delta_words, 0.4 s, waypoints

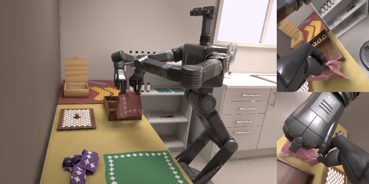R -67 384 1285, 0 100 0, 25 0 -97, 0, tips 17 36 126, 26 50 125, 7 50 125, -10 43 56, -22 42 51. L 24 383 1310, 0 100 0, 25 0 -97, 0, tips 13 -37 124, 23 -48 125, 5 -50 125, -10 -43 56, -22 -42 51. Base. Camera 587, 2 28 96, 100 -7 0

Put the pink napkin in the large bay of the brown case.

R left 33 down 85 away 129 tipaway 0t500522492i495490496m498491496r500500500l501499501 L left 32 down 87 away 128 tipaway 0t504483494i498506497m500507496r499500501l501501501 B500500500
